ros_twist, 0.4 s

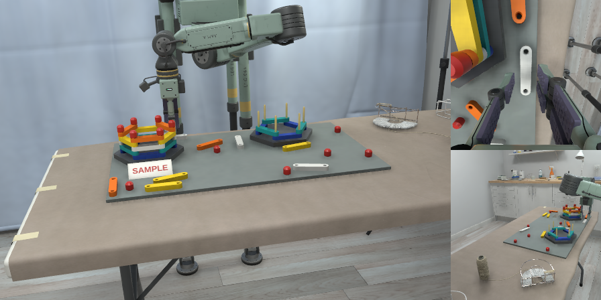R 495 -176 56, 0 0 -100, -100 4 0, 33. Base. Camera 1828 -242 470, -92 16 -36, 18 98 -4

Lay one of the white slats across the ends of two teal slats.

twist: {linear: {x: 0.001, y: -0.003, z: -0.025}, angular: {x: 0.00, y: 0.00, z: 0.00}}
gripper: {position: 0.033}
cmd_vel: {linear: {x: 0.000, y: 0.000}, angular: {z: 0.000}}
